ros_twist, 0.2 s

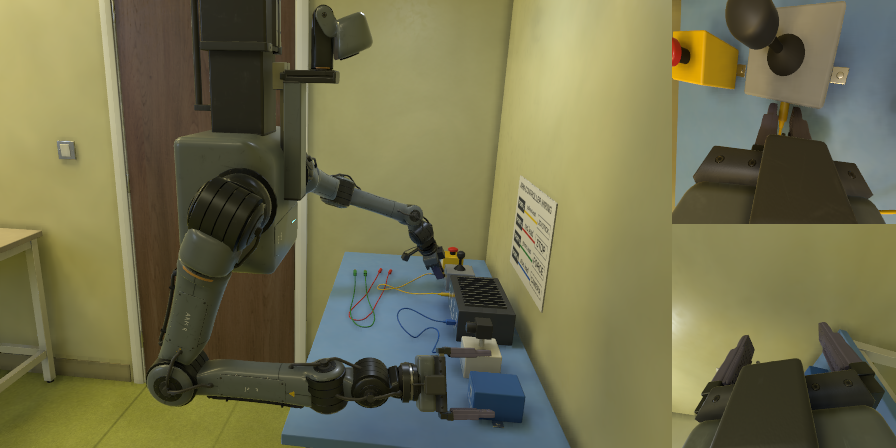R 498 -198 202, 99 10 3, 8 -45 -89, 94. L 493 768 51, 39 39 -83, 0 -91 -42, 20. Base. Camera 321 -1043 720, -12 96 -27, 99 13 2

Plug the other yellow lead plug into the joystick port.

right_twist: {linear: {x: 0.000, y: 0.000, z: 0.000}, angular: {x: 0.00, y: 0.00, z: 0.00}}
right_gripper: {position: 0.094}
left_twist: {linear: {x: 0.000, y: 0.000, z: 0.000}, angular: {x: 0.00, y: 0.00, z: 0.00}}
left_gripper: {position: 0.030}
cmd_vel: {linear: {x: 0.000, y: 0.000}, angular: {z: 0.00}}
